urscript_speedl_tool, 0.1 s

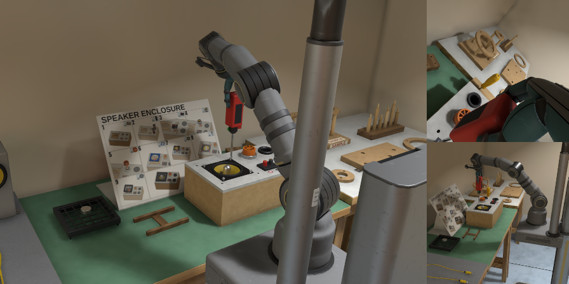R 88 408 1313, 0 100 -1, 83 1 56, 36, tips 12 13 105, 19 62 105, 5 62 105. Base. Camera 729, 2 38 92, 100 -5 0

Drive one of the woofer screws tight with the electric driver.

speedl(in_tool([0.001, -0.001, 0.013, 0.00, 0.00, 0.00]), a=5)
rq_move(187)
set_thumb([0.000, 0.000, 0.000])
set_index([0.000, 0.000, 0.000])
set_middle([0.000, 0.000, 0.000])
set_base([0.000, 0.000, 0.00])
